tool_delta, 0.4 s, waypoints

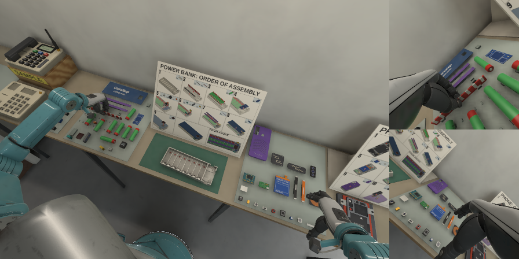R 381 613 76, 0 100 0, 33 0 94, 96, tips 15 -12 123, 21 106 124, 4 106 125. L -383 736 529, -1 100 0, -33 0 -94, 0, tips 15 -41 125, 21 -54 125, 4 -54 125. Base. Camera 1620, 4 86 52, 100 -5 0

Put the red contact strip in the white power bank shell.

R500500500t500500500 L500500494t502479491i499510496m501508496 B500500500
